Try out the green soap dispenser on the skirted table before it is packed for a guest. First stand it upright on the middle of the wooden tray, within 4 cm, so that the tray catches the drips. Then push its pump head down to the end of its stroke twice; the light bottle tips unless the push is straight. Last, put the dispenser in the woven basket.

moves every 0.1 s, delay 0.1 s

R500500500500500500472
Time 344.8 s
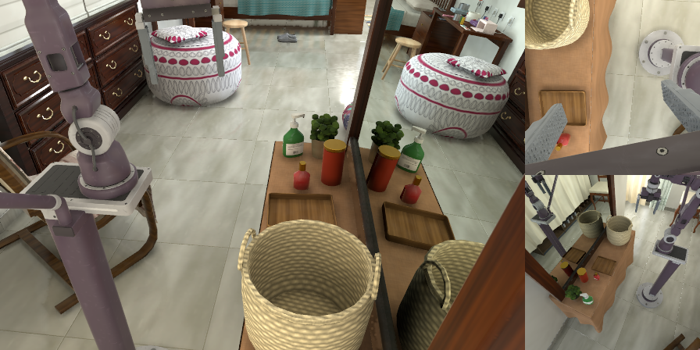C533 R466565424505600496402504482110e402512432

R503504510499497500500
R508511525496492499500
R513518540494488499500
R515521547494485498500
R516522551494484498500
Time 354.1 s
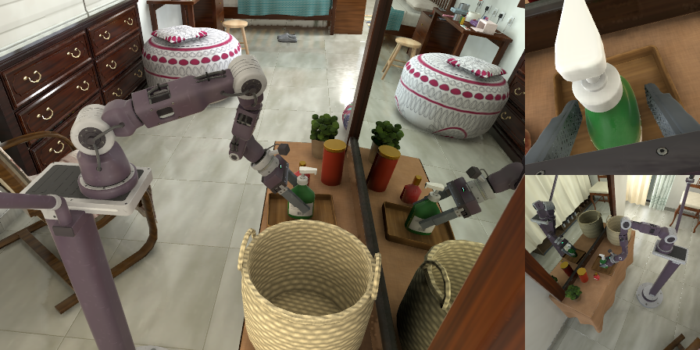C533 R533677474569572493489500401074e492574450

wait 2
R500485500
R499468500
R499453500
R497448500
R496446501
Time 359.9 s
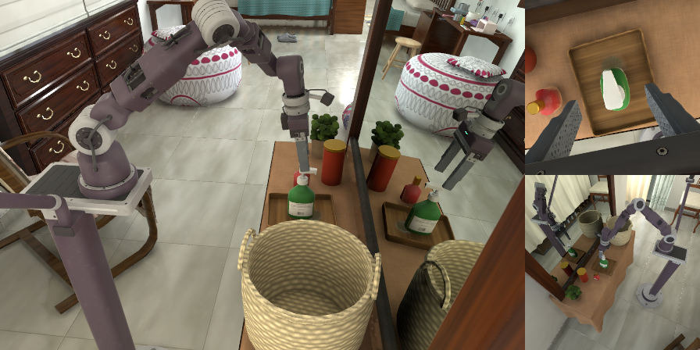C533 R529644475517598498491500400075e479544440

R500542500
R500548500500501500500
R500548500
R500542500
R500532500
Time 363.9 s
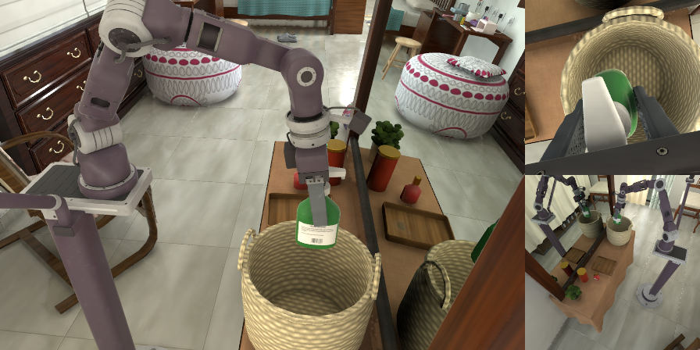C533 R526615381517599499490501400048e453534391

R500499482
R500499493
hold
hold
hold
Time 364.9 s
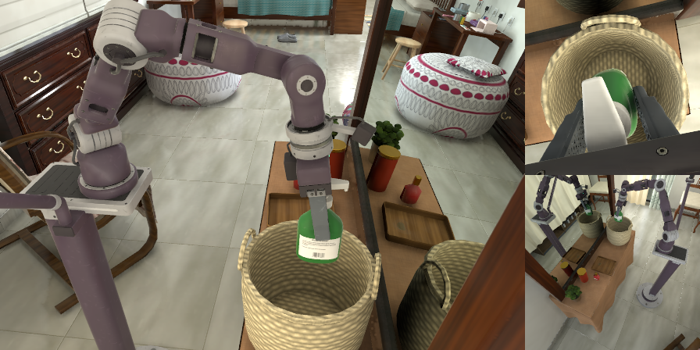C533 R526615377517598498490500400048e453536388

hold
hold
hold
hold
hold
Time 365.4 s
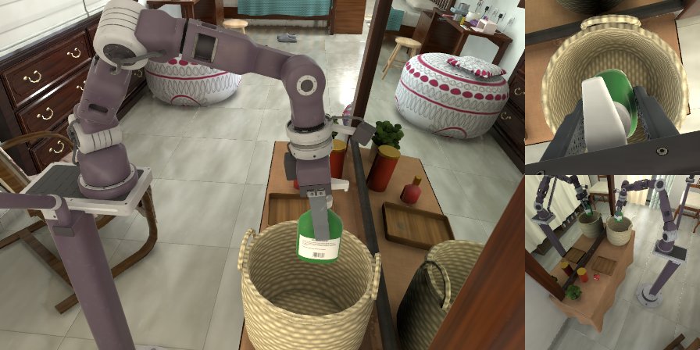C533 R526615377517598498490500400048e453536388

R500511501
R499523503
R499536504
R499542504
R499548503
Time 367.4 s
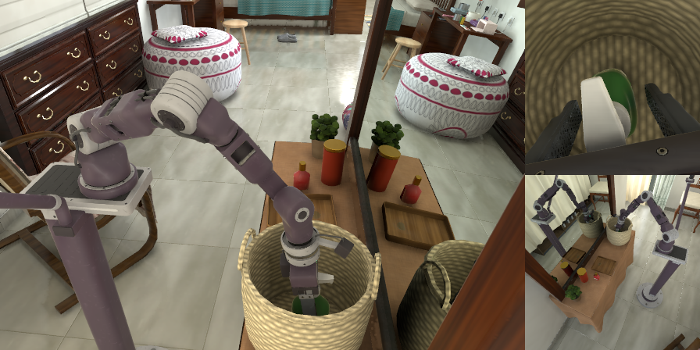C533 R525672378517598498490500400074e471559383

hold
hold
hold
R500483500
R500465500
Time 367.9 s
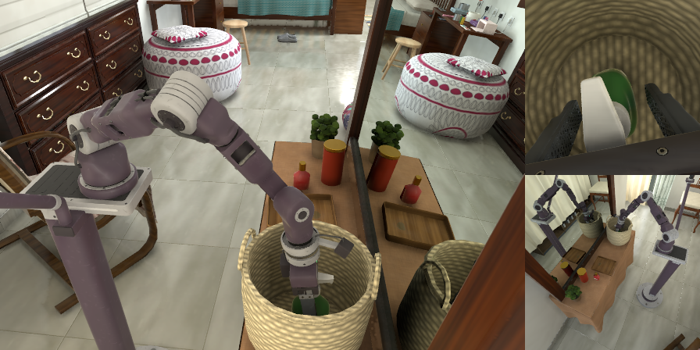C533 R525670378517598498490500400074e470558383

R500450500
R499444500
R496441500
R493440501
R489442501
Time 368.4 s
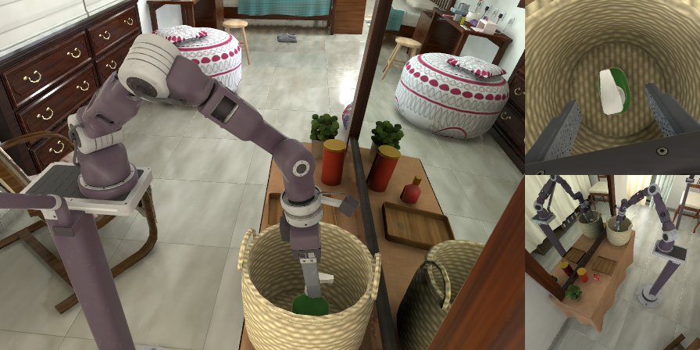C533 R524643378518598498490500401074e459544384

R486443502
R485450502
R486460502
R491477501
hold
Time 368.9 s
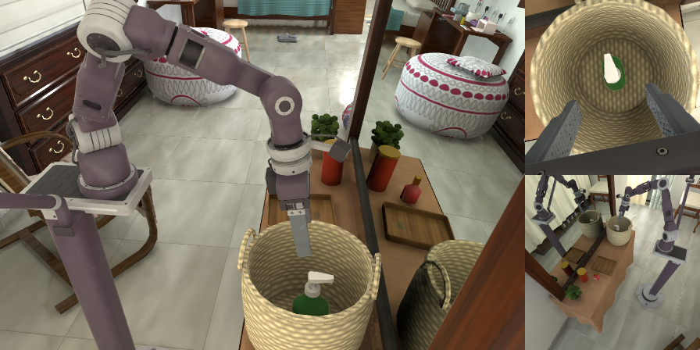C533 R518622379518598498490500400074e449533388

hold
R500500500
hold
hold
hold
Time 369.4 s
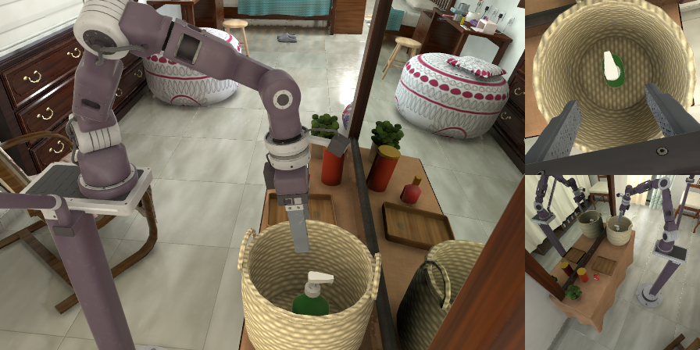C533 R518621379517598498490500400074e448533388

hold
hold
hold
hold
hold
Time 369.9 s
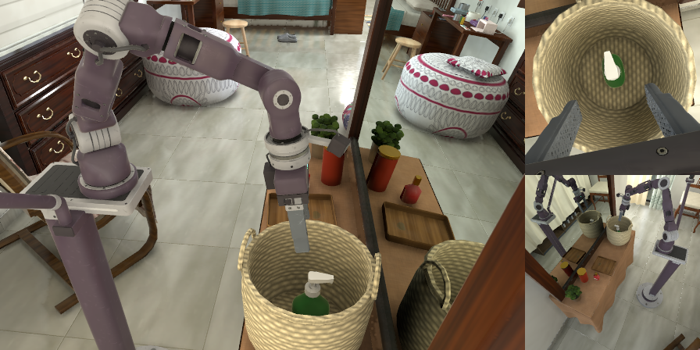C533 R518621379517598498490500400074e448533388

hold
hold
hold
hold
hold
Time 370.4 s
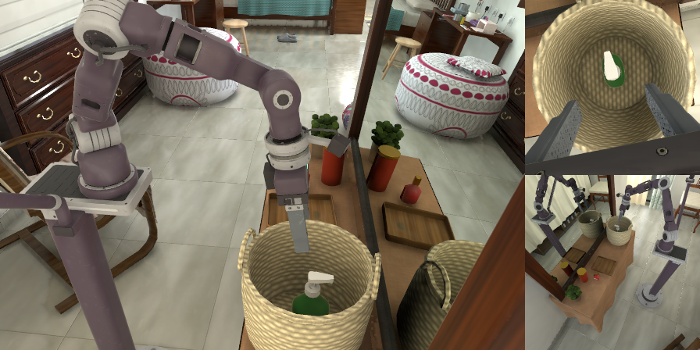C533 R518621379517598498490500400074e448533388

done
